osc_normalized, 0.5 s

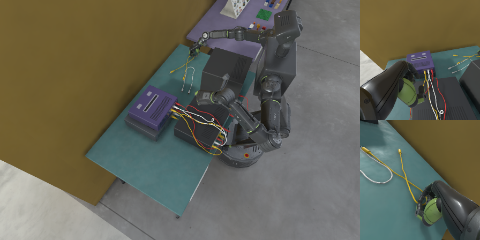R 599 -390 6, -6 20 -98, 96 26 -1, 0, tips 17 37 107, 20 50 108, 7 46 63, -10 43 55, -22 42 50. L 381 336 419, -1 -42 -91, -100 1 0, 11, tips 18 -29 106, 17 -65 107, 6 -43 74, -10 -40 66, -21 -39 60. Base. Camera 318 1064 1391, 14 -49 -86, -96 -27 0

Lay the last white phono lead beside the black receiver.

[-0.008, -0.006, -0.024, 0.003, 0.002, 0.003, 0.74, -0.005, -0.118, 0.040, -0.023, 0.156, 0.043, -0.004, -0.006, 0.063, 0.001, -0.017, 0.052, 0.003, -0.014, 0.034, 0.000, 0.000, 0.000, 0.000, 0.000, 0.000, 0.78, 0.000, 0.000, 0.000, 0.000, 0.000, 0.000, 0.000, 0.000, 0.000, 0.000, 0.000, 0.000, 0.000, 0.000, 0.000, 0.000, 0.000, 0.000]
